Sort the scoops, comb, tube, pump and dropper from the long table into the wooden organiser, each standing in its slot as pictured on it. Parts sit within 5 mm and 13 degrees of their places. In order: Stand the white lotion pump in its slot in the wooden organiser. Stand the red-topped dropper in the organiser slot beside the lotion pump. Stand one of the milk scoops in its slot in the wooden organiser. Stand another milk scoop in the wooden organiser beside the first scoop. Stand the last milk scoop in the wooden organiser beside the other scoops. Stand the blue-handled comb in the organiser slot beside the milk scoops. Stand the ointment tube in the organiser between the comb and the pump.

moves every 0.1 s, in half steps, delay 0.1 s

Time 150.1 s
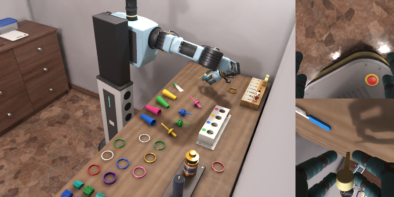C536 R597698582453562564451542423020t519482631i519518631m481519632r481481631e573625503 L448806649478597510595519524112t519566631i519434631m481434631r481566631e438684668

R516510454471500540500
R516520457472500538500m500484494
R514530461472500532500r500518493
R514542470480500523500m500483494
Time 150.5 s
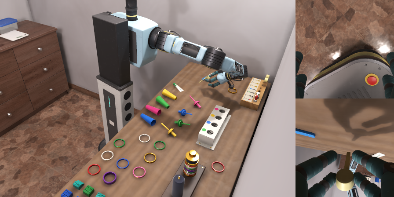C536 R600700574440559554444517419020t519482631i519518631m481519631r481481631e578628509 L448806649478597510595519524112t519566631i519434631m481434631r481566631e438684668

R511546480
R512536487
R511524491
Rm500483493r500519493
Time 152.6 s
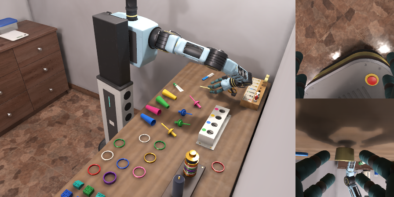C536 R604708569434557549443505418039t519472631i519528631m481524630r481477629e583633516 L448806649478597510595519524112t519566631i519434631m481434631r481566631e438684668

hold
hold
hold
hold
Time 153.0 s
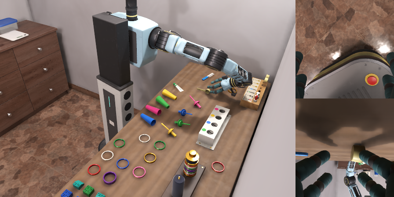C536 R604708569434557549443505418040t519472631i519528631m481527631r481473631e583633516 L448806649478597510595519524112t519566631i519434631m481434631r481566631e438684668

hold
R497496500496498493500
R500494500493494485500
R501490502490490477500
R501488502489486472500
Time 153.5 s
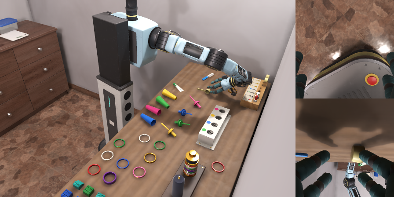C536 R604708569435560547444505417040t519472631i519528631m481527631r481473631e583632515 L448806649478597510595519524112t519566631i519434631m481434631r481566631e438684668

R501488502487484469500
R501488502484484466500
R501488502484482463500
R503490500484482463500
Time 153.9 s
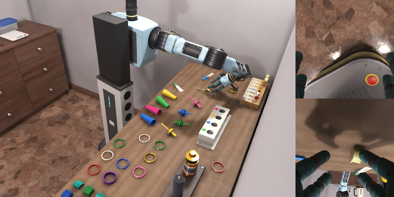C536 R604707569442573537452507412040t519472631i519528631m481527631r481473631e581629511 L448806649478597510595519524112t519566631i519434631m481434631r481566631e438684668

R504490502484482463500
R503492500486482465500
R503492503486482465500
R501492502484482463500
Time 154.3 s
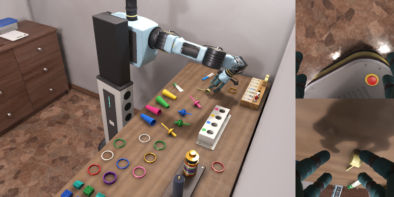C536 R606706569456586525463508407040t519472631i519528631m481527631r481473631e578627508 L448806649478597510595519524112t519566631i519434631m481434631r481566631e438684668

R501492502484482463500
R501492502484484463500
R501494502486484465500
R501494502486482465500
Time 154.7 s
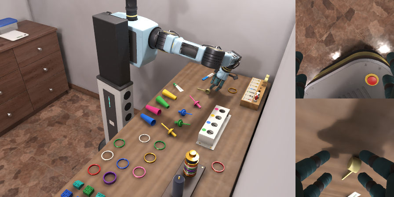C536 R607705569472595514474507404040t519472631i519528631m481527631r481473631e576625506 L448806649478597510595519524112t519566631i519434631m481434631r481566631e438684668

R501494502486482465500
R500494500485484468500
R500496500489488472500
R498496501490490479500
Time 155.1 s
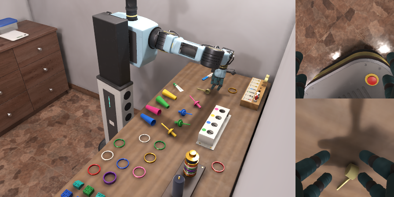C536 R608705569491599504485503401040t519472631i519528631m481527631r481473631e575624505 L448806649478597510595519524112t519566631i519434631m481434631r481566631e438684668

R498498501494494487500
hold
hold
hold
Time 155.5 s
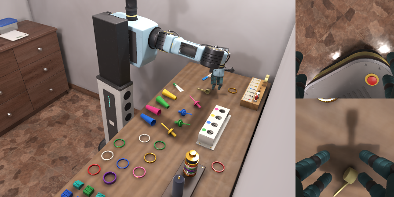C536 R608704569500600500489500401040t519472631i519528631m481527631r481473631e575624505 L448806649478597510595519524112t519566631i519434631m481434631r481566631e438684668

hold
R492502499500498500500
R486504502500496500500
R477506504500494500500
R471506506500492500500
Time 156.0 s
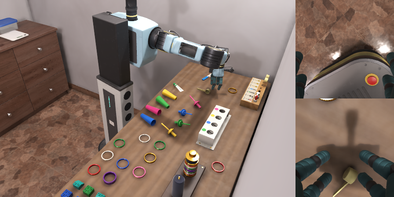C536 R607705569500600500490500400040t519472631i519528631m481527631r481473631e575624505 L448806649478597510595519524112t519566631i519434631m481434631r481566631e438684668

R464508507500490500500
R462508509500488500500
R464512507501488502500
R468516506501490502500
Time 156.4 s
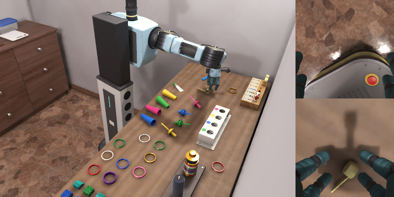C536 R602706570500600500495500400040t519472631i519528631m481527631r481473631e575624504 L448806649478597510595519524112t519566631i519434631m481434631r481566631e438684668

R479520503
R489520502
R498514504
R504506507
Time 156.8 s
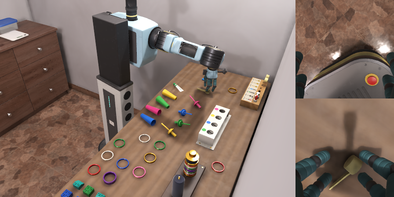C536 R599709571500600500500500400040t519472631i519528631m481527631r481473631e575624505 L448806649478597510595519524112t519566631i519434631m481434631r481566631e438684668

R506498510
R508494512
R509492513
R510492512
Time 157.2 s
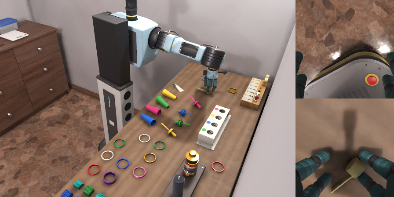C536 R600710572499600500500500400040t519472631i519528631m481527631r481473631e576625506 L448806649478597510595519524112t519566631i519434631m481434631r481566631e438684668

R510494512
R510494512
R510494515
R510492515
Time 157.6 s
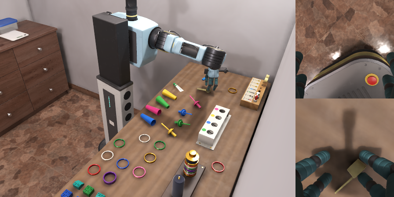C536 R602709574499600500500500400040t519472631i519528631m481527631r481473631e578626508 L448806649478597510595519524112t519566631i519434631m481434631r481566631e438684668

R509488513
R507480508
R505476496502492499500
R504476483500486500500
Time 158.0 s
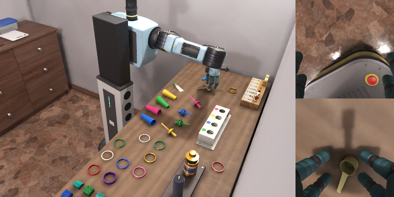C536 R604708577500600500500500400040t519472631i519528631m481527631r481473631e579627509 L448806649478597510595519524112t519566631i519434631m481434631r481566631e438684668

R503480476500482500500
R502484477500482500500
R500490484
hold
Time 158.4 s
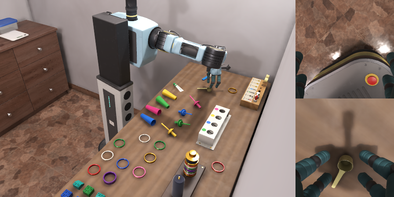C536 R604704574500600500508500400040t519472631i519528631m481527631r481473631e577625507 L448806649478597510595519524112t519566631i519434631m481434631r481566631e438684668

hold
hold
hold
hold
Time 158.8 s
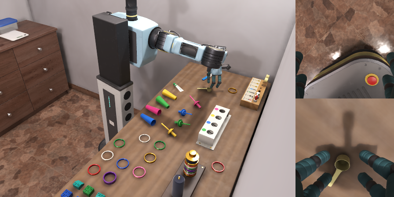C536 R605704573500600500511500401040t519472631i519528631m481527631r481473631e576625506 L448806649478597510595519524112t519566631i519434631m481434631r481566631e438684668

hold
hold
hold
hold
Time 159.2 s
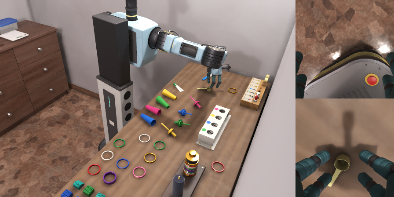C536 R605704573500600500511500401040t519472631i519528631m481527631r481473631e576625506 L448806649478597510595519524112t519566631i519434631m481434631r481566631e438684668

hold
hold
hold
hold
R501514504499498498500
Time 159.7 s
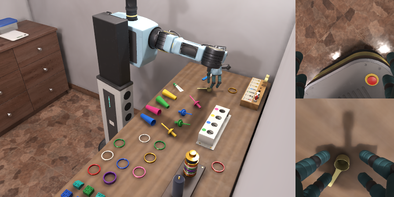C536 R605704573500600500511500401040t519472631i519528631m481527631r481473631e576625506 L448806649478597510595519524112t519566631i519434631m481434631r481566631e438684668

R505530509499496498500
R505544509
R502548506
R500540503
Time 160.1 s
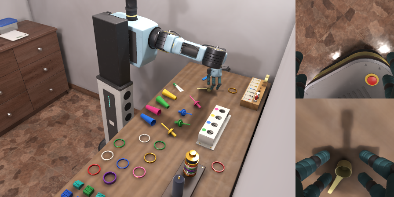C536 R605708574500600500512500401040t519472631i519528631m481527631r481473631e578626508 L448806649478597510595519524112t519566631i519434631m481434631r481566631e438684668

R497528500
hold
hold
hold
